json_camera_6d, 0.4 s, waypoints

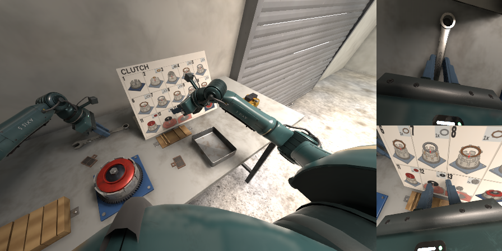R -48 -72 591, -65 19 74, 52 -60 61, 30. L -371 31 608, 36 50 79, 53 59 -61, 19. Base. Head -19 44. Camera 463, 0 -72 -69
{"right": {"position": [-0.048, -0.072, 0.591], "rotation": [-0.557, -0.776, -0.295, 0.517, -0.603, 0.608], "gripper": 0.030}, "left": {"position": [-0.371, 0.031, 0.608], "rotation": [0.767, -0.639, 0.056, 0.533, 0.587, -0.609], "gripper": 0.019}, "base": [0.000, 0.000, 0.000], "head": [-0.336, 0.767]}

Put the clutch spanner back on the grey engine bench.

{"right": {"position": [-0.048, -0.072, 0.590], "rotation": [-0.557, -0.776, -0.295, 0.517, -0.603, 0.608], "gripper": 0.030}, "left": {"position": [-0.371, 0.033, 0.610], "rotation": [0.769, -0.637, 0.055, 0.532, 0.589, -0.609], "gripper": 0.034}, "base": [0.000, 0.000, 0.000], "head": [-0.335, 0.766]}
